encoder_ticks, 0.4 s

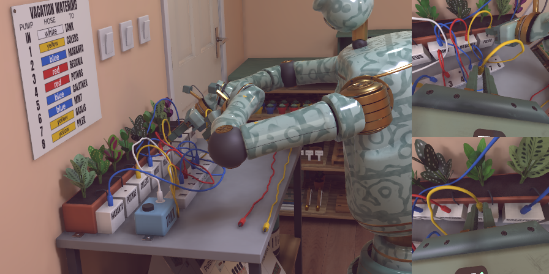R joints 93 40 -86 98 53 -64 -101, 706 -156 91, 77 16 -61, 21 -98 1, 12. L joints 92 26 -81 121 62 -86 -92, 549 -25 141, 65 -44 -62, -56 -83 2, 12. Torso joints 195. Base. Camera 106 1557 632, 26 -92 -29, -96 -26 -6
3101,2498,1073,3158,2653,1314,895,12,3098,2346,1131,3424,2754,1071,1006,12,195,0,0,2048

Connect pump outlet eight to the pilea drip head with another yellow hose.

3088,2493,1070,3149,2634,1326,897,0,3097,2346,1131,3423,2754,1073,1005,0,195,0,0,2048
